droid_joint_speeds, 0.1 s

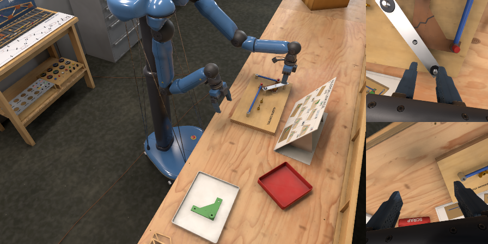R joints 0 -7 140 0 -112 18, 412 -215 169, 36 0 -93, 28 95 10, 94. L joints -4 45 56 0 -101 2, 679 175 119, 0 0 -100, 4 100 0, 36. Torso joints 838. Base. Camera 689 -1324 1286, -29 61 -74, 92 39 -3

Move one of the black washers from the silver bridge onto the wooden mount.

[0.01, -0.01, 0.01, 0.01, 0.00, -0.01, 0.00, 0.09, 0.12, -0.27, 0.01, 0.13, -0.13, 0.62, 0.000, 0.000, 0.000, 0.00]
